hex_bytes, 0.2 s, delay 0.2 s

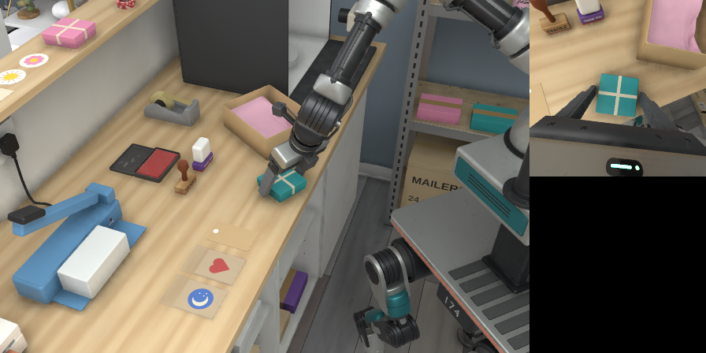R 20 892 1040, -27 91 33, 78 0 63, 101. Camera 1772, -2 65 76, 100 2 0

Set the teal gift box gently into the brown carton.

8027FC801800800800422
